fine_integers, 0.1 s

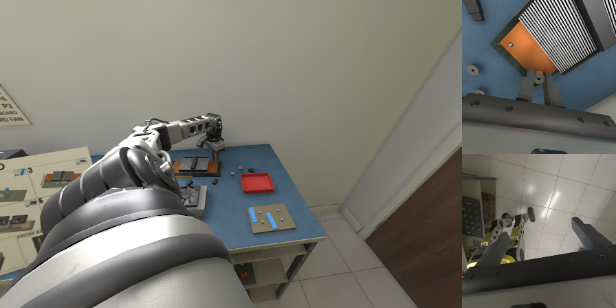R 280 -356 1143, 0 0 -100, 0 -100 0, 110. L 357 637 884, 0 0 -100, -9 100 0, 17. Base. Head 57 36. Camera 88 74 1361, 44 68 -58, 84 -54 0
27996,-35583,114263,31413,1,-3,11000,35650,63741,88379,1343,-31361,-57,1748,0,0,0,9998,6201

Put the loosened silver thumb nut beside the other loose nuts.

27981,-35593,114275,31417,-1,1,11000,35641,63751,88742,1588,-31358,-60,0,-12,-4,1,9971,6198
